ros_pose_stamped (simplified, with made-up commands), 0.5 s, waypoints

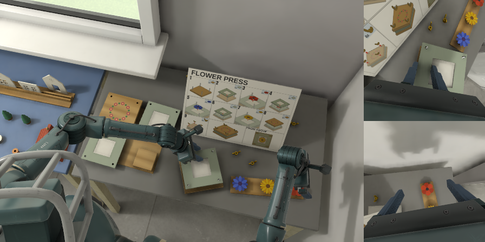R 542 -536 158, 15 -46 -87, -95 -32 0, 110. L 505 -160 64, 24 -46 -85, -82 -56 7, 34. Base. Camera 42 -307 1358, 39 18 -90, 42 -91 0
right_pose: {position: {x: 0.5420, y: -0.5355, z: 0.1577}, orientation: {x: 0.787, y: -0.563, z: 0.204, w: 0.148}}
right_gripper: {position: 0.1100}
left_pose: {position: {x: 0.5051, y: -0.1599, z: 0.0643}, orientation: {x: 0.856, y: -0.441, z: 0.221, w: 0.154}}
left_gripper: {position: 0.0341}
base: {forward: 0.0000, left: 0.0000, turn_left: 0.000}

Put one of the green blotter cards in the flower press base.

left_pose: {position: {x: 0.5052, y: -0.1604, z: 0.0490}, orientation: {x: 0.856, y: -0.441, z: 0.221, w: 0.154}}
left_gripper: {position: 0.0304}
